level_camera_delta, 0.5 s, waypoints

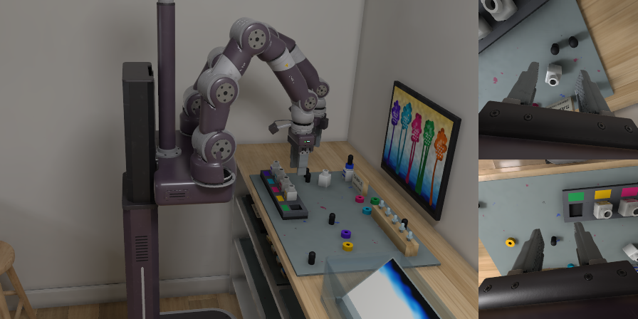R 213 693 1561, 0 100 1, -28 -1 96, 46. L 302 744 1879, -1 100 0, 51 0 86, 56. Base. Camera 898, 2 40 92, 100 -4 0

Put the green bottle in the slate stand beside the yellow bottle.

R514501352499494500500 L555559467500506499500 B500500500
